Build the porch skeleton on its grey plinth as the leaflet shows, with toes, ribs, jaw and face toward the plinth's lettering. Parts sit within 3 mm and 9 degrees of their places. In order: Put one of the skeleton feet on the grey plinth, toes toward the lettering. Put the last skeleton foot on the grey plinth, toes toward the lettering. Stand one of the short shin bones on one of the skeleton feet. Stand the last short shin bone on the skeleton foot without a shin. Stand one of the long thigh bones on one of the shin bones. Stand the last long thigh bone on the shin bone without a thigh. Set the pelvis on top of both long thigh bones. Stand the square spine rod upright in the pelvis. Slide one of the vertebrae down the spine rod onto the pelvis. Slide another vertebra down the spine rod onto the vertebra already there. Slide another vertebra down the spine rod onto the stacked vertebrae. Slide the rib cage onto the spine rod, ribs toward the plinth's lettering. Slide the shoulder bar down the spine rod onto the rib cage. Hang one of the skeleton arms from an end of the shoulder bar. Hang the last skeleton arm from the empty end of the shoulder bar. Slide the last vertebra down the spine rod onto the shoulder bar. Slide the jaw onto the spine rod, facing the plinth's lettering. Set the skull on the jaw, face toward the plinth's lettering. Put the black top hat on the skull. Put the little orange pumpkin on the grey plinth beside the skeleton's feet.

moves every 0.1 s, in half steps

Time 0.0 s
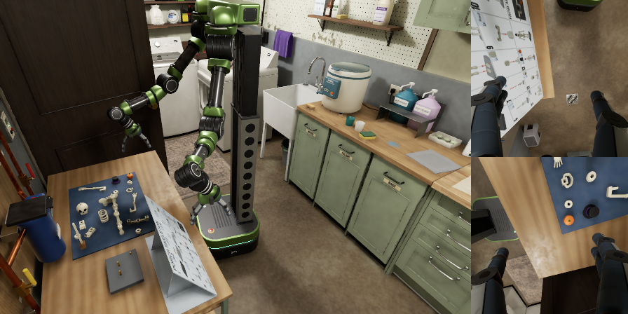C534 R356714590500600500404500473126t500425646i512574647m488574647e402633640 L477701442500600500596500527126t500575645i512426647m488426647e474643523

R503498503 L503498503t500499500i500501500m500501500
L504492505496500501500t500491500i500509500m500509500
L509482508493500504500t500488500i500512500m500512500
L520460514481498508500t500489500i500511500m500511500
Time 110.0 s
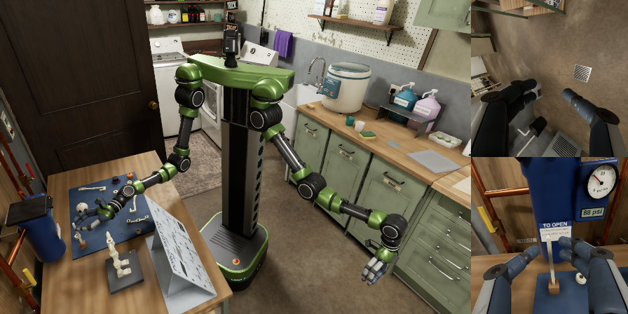C534 R330730454413516453452500588028t500477645i512522646m488522646e422721566 L634741400454578457573560532040t500529646i512472647m488472647e586692481

R482502492m500495500
R488500496t500504500i500495500m500495500
R494500500t500504500i500495500m500495500
Rt500504500i500495500m500495500
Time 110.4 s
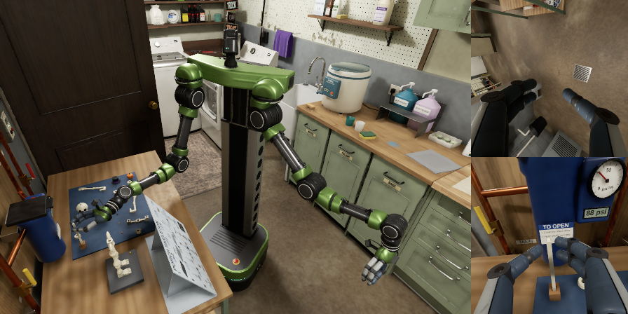C534 R328731453413516453452500588017t500482645i512516647m488516646e420720564 L634741400454578457573560532040t500529646i512472647m488472647e586692481

Rt500504500i500495500m500495500
Rt500504500i500495500m500495500
Rt500504500i500495500m500495500
Rt500504500i500495500m500495500
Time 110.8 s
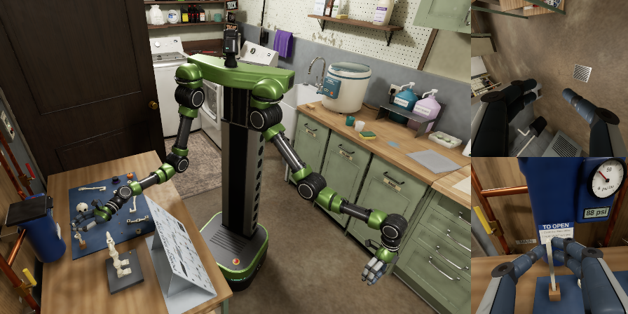C534 R328731453413516453452500588007t500487645i512510647m488511647e420720564 L634741400454578457573560532040t500529646i512472647m488472647e586692481

Rt500504500i500495500m500495500
Rt500499500i500497500m500499500
Rt500508496i500494497m500494497
Rt500517492i500488494m500488494
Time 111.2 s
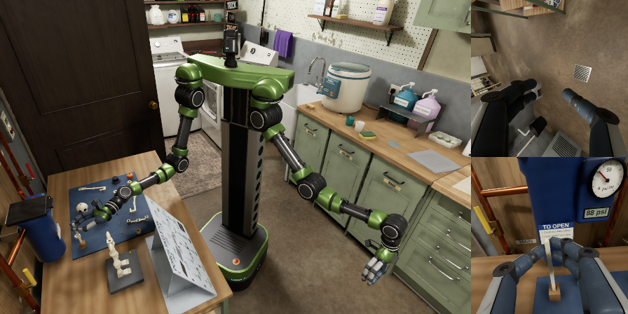C534 R328731453413516453452500588003t500488645i512507647m488508646e420720564 L634741400454578457573560532040t500529646i512472647m488472647e586692481

Rt500523487i500484491m500483491
R500492502t500521489
R500486504i500484492m500483492
R500474502
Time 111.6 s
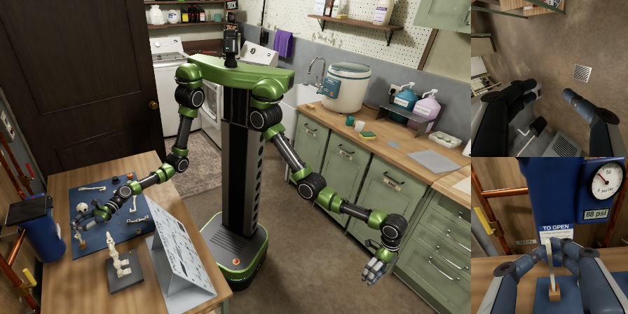C534 R328730453413516453452500588000t500490644i512507646m488508646e420720564 L634741400454578457573560532040t500529646i512472647m488472647e586692481

R500464502
R498456502
R498456502
R498462504
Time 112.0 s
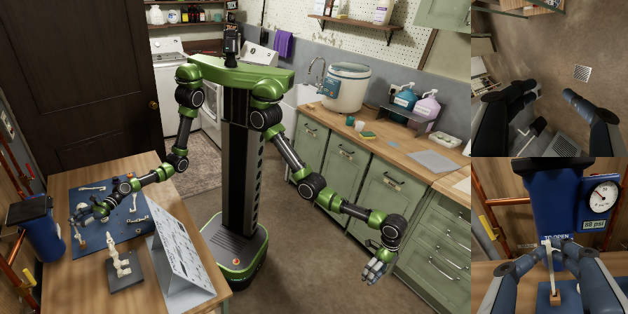C534 R328723453414516453452500588000t500491644i512506646m488508646e420720563 L634741400454578457573560532040t500529646i512472647m488472647e586692481

R500470504
Rt500515492i500489494m500481490
Rt500510496i500493497m500481490
R500496502t500506498i500497499m500484492
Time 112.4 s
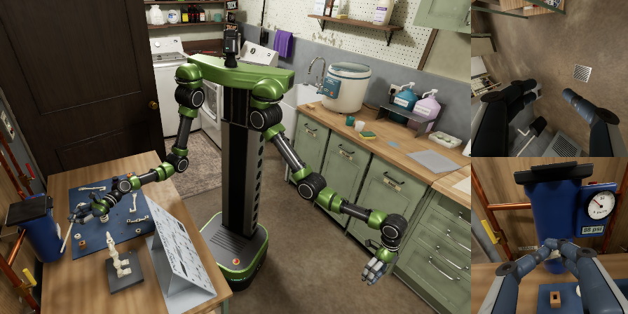C534 R328720453413516453452500588000t500495642i512501644m488508646e420720563 L634741400454578457573560532040t500529646i512472647m488472647e586692481

hold
Rt500507497
hold
R504498500
R514494498502498498500
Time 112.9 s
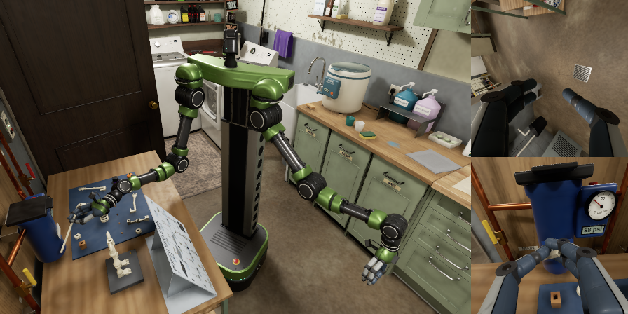C534 R328720453413516453452500588000t500494642i512502644m488508646e420720563 L634741400454578457573560532040t500529646i512472647m488472647e586692481

R532480487506498498500
R554460477512496498500
R571434464522494496500
R579408454530494493500
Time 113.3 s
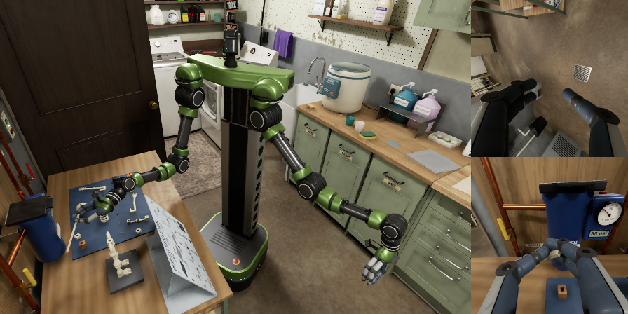C534 R338713448415522451449494586000t500494642i512502644m488508646e421720562 L634741400454578457573560532040t500529646i512472647m488472647e586692481

R583392450538494491500t500507497m500483491
R587384446544494491500t500509496i500495497m500481490
R591384444548492489500t500511495i500493497m500480489
R595384440550492489500t500513494i500492496m500478488
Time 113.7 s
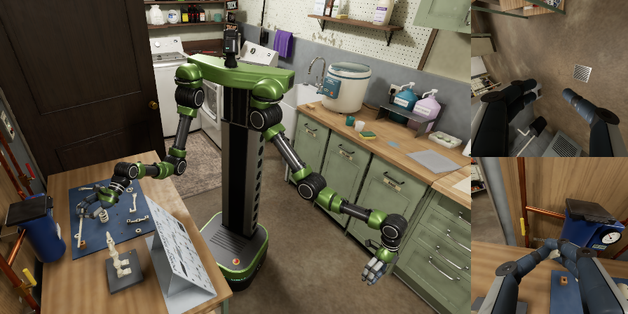C534 R352695438419537455445476580000t500494642i512501644m488508646e420714548 L634741400454578457573560532040t500529646i512472647m488472647e586692481

R599388438552490489500
R605394434554490489500
R605406434552490487500t500515492i500489494m500486493
R603422436550490487500m500490495
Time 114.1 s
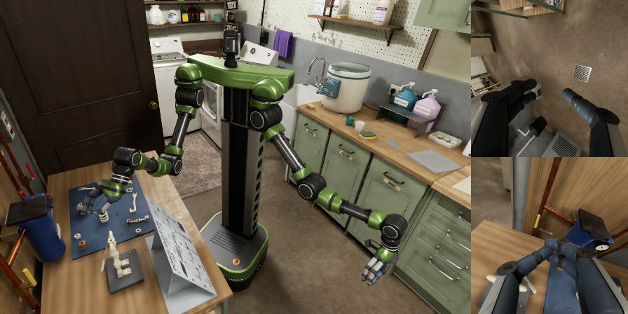C534 R369679426424554464439457566000t500497641i512501644m488500643e420698526 L634741400454578457573560532040t500529646i512472647m488472647e586692481

R585444446544490489500
R555468467i500488494
R526486487
hold
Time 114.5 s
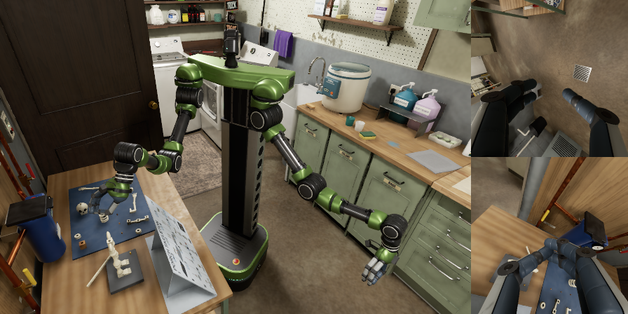C534 R379674421427562471435450557000t500497641i512501644m488501644e423684514 L634742400454578457573560532040t500529646i512472647m488472647e586692481

Rt500513493i500489494
R498498504500500500500t500507496i500494497m500494497
R500498502t500501500i500499500m500499500
R500498502t500494503i500504502m500504502
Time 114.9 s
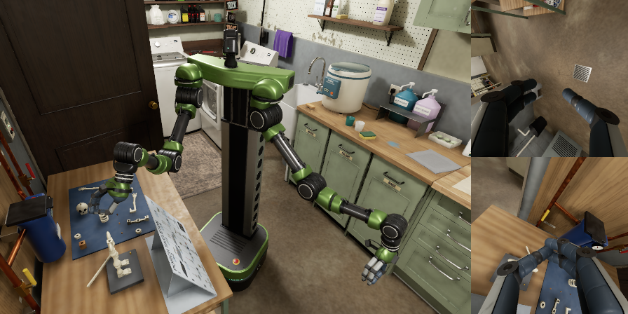C534 R379674421427562471435450557000t500496642i512502645m488502644e423684514 L634741400454578457573560532040t500529646i512472647m488472647e586692481

Rm500504502
R508498504500498500500
R522498502500496500500
R552498495500492500500t500505497i500497498m500497498
